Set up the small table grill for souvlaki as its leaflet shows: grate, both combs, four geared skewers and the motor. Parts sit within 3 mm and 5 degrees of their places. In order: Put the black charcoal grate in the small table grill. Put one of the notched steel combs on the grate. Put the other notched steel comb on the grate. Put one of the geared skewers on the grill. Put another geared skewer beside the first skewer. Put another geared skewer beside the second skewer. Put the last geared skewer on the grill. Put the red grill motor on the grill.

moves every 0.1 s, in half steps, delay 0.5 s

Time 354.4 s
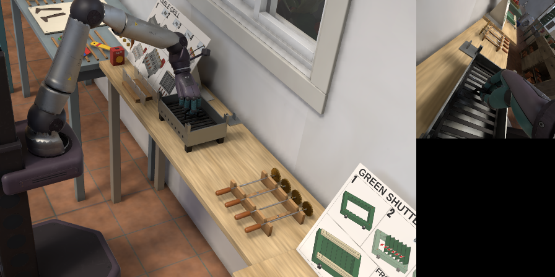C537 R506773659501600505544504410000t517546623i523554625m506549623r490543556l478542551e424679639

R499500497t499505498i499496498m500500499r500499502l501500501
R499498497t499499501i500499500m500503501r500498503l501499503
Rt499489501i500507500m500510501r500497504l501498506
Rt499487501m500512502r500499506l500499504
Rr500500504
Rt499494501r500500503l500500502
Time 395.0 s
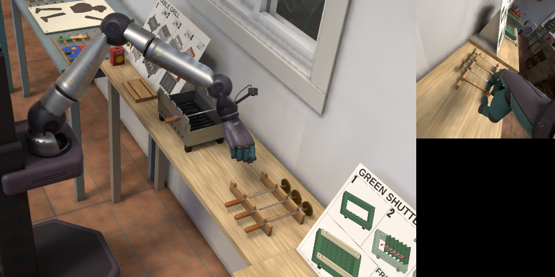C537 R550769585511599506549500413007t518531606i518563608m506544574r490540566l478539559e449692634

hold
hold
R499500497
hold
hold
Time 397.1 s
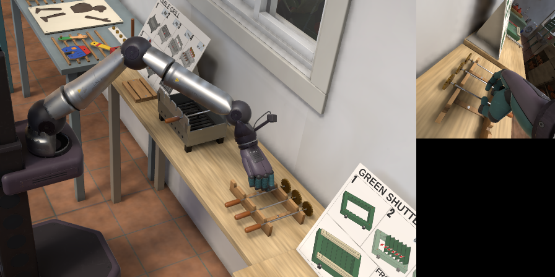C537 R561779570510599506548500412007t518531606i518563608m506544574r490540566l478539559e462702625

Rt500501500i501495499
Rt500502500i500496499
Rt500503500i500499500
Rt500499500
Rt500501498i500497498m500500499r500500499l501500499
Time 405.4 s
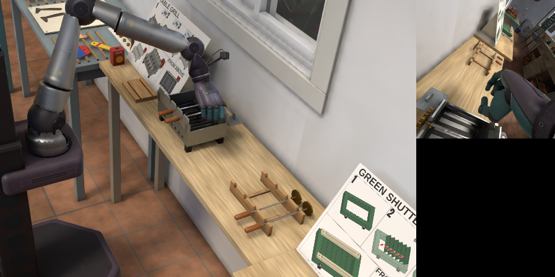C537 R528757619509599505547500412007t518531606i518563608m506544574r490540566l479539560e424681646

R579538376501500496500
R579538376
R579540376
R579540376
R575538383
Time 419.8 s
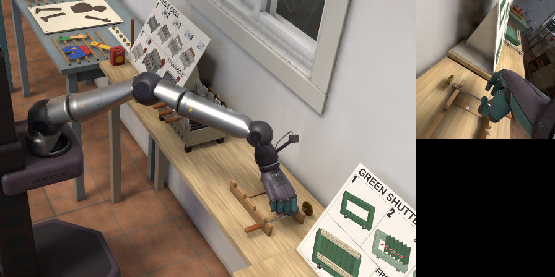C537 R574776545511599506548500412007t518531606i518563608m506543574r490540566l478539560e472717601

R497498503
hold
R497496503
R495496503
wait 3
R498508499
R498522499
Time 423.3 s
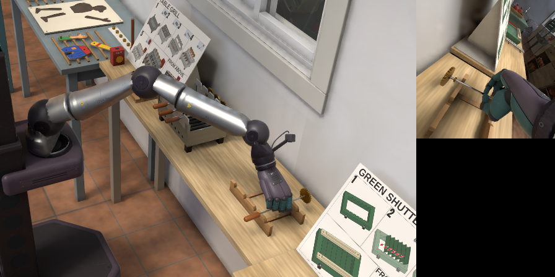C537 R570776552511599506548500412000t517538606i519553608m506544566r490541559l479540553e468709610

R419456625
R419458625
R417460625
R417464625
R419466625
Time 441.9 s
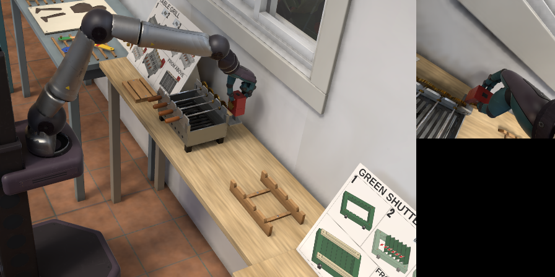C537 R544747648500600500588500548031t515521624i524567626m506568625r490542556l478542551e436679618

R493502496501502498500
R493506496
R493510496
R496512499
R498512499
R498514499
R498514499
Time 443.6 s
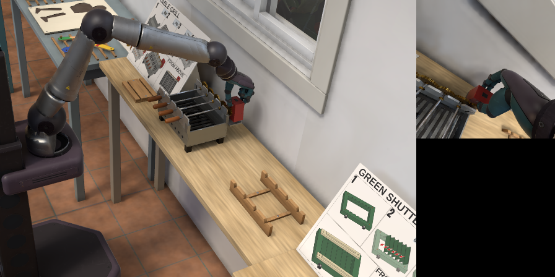C537 R543754648501600500588500548031t515521624i524567626m506568625r490542556l478542551e436679618

Rt501509498i499495499m500497499
R498498499t500499500i501500500m500501500
Rt500497500i501502500m500502500
Rt500496500i500504500m500504500
Rt500496500i500504500m500504500
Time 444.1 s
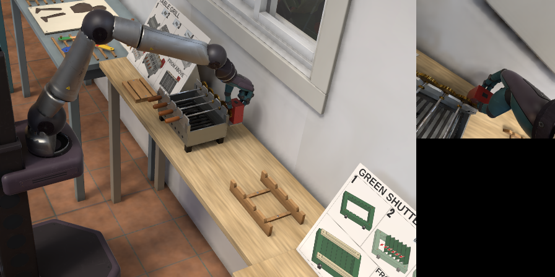C537 R543755648501600500588499548031t515522624i524567626m506568625r490542556l478542551e436679618

Rt500498500i500506500m500504500r500499501l500499501
Rt500501500i500504500r500497503l500498504
Rr500498503
hold
R498488499i500500499r500500502l501499502
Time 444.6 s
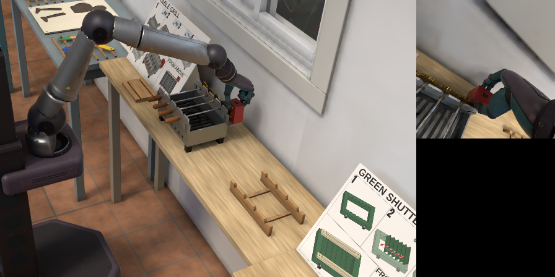C537 R543755648501600500588500548039t514517624i524571626m507572625r490542556l478542551e436679618

R498474499r500501504l501500503
R494450498r500501504l501500504
R487430494t500495500i500506500m500507500r500501503l500500502
R462424486t500490500i500510500m500511500r500500502l500500501
R436428478r500500502l500500501
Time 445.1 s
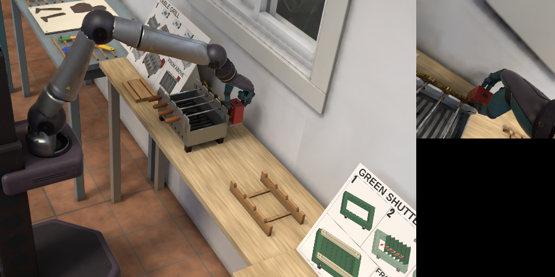C537 R543755648501600500588500548042t515518624i524575626m507574625r490540560l478539555e436679618

R407438471
R387448465
R386456464r500499501
R393464466
R416472474
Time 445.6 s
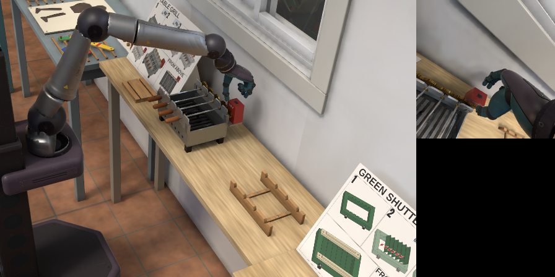C537 R539744647501600500588499548059t514510624i524584625m507584625r490541565l478539559e430676617

R439482481
R464490489
R481494494
hold
hold
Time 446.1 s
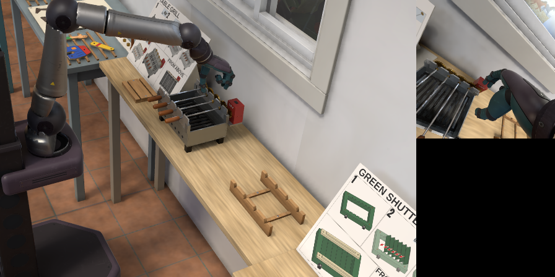C537 R520735641501600500588499547062t514508624i524585625m507585625r490540566l478539560e410670613

hold
hold
hold
hold
hold
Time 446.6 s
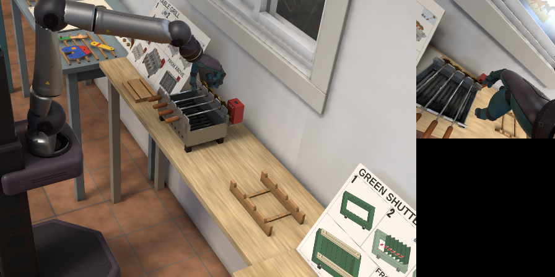C537 R515734639501600500588499548062t514508624i524585625m507585625r490540566l478539560e405669613

hold
hold
hold
hold
hold
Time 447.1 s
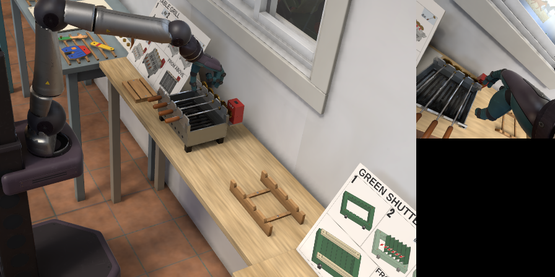C537 R515734639501600500588499548062t514508624i524585625m507585625r490540566l478539560e405669613

hold
hold
hold
hold
hold
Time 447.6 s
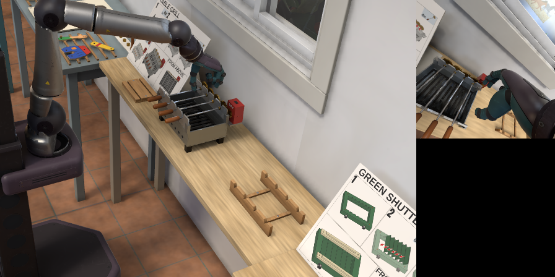C537 R515734639501600500588499548062t514508624i524585625m507585625r490540566l478539560e405669613

done
